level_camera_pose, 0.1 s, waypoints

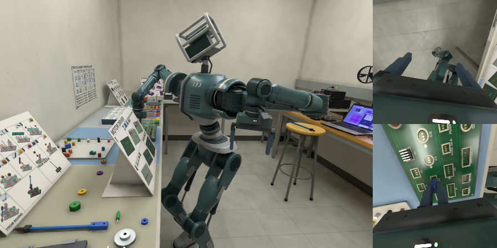R -303 436 1296, 0 100 -1, 99 0 10, 12. L 232 276 651, -1 100 0, -97 -1 23, 110. Base. Camera 500, 1 29 96, 100 -5 0
R424609574500600499599500510012 L558569413499600500403499523110 B500500500

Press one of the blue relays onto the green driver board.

R424609574500600499600500510006 B499500500
